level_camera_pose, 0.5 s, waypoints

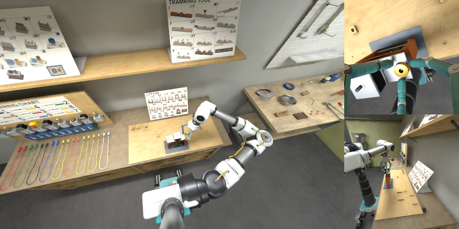R 105 852 351, -24 97 -5, 77 16 -61, 35, tips 0 -24 200, 21 12 199, -20 12 199. Base. Camera 1076, 0 84 54, 100 0 0
R526713338476597495577516439035t500500500i500500500m500500500 B500500500

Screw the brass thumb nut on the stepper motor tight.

R526713338476597495556510418024t500505500i494497500m504497500
